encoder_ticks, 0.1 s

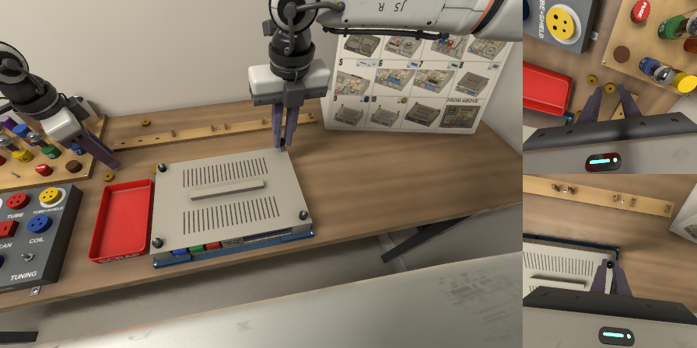R joints 101 29 -100 94 -81 85 -118, 475 -118 99, 0 0 -100, 3 -100 0, 14. L joints 104 44 -123 77 -69 64 -33, 558 301 25, 6 -12 -99, 85 52 -1, 40. Torso joints 326. Base. Head -10 55. Camera 141 -12 464, 56 -10 -82, -17 -99 0
3195,2383,915,3122,1127,3018,707,14,3235,2551,645,2926,1263,2774,1668,40,326,0,0,2048,1935,2675

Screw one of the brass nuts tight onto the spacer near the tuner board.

3188,2383,911,3123,1121,3012,708,0,3224,2553,644,2930,1255,2757,1670,0,326,0,0,2048,1935,2674
